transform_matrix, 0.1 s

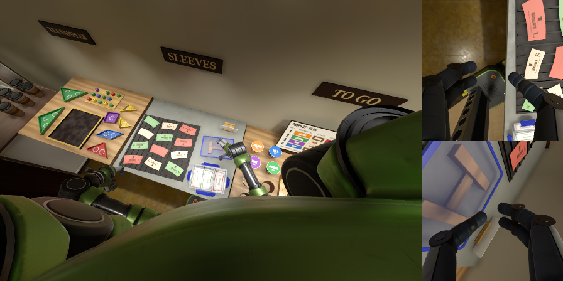R 429 -160 103, 74 27 -61, 50 37 78, 15, tips 0 -17 145, 12 16 146, -12 15 146. L 314 421 217, 9 13 -99, 80 -61 -1, 45, tips 0 32 145, 12 -31 146, -12 -30 147. Base. Camera 89 -13 954, 40 -10 -91, -23 -97 0
right matrix: -0.441 0.504 0.743 0.429 0.887 0.371 0.274 -0.160 -0.138 0.780 -0.610 0.103; gripper: 0.015; thumb: 0.000 -0.017 0.145; index: 0.012 0.016 0.146; middle: -0.012 0.015 0.146
left matrix: 0.600 0.796 0.086 0.314 0.785 -0.606 0.129 0.421 0.154 -0.010 -0.988 0.217; gripper: 0.045; thumb: 0.000 0.032 0.145; index: 0.012 -0.031 0.146; middle: -0.012 -0.030 0.147
base: 0.000 0.000 0.000

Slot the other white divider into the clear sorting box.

right matrix: -0.763 0.239 0.600 0.468 0.551 0.727 0.410 -0.175 -0.338 0.644 -0.686 0.099; gripper: 0.016; middle: -0.012 0.016 0.146
left matrix: 0.600 0.796 0.086 0.314 0.785 -0.606 0.129 0.421 0.155 -0.010 -0.988 0.217; thumb: 0.000 0.033 0.145; index: 0.012 -0.031 0.147; middle: -0.012 -0.031 0.147
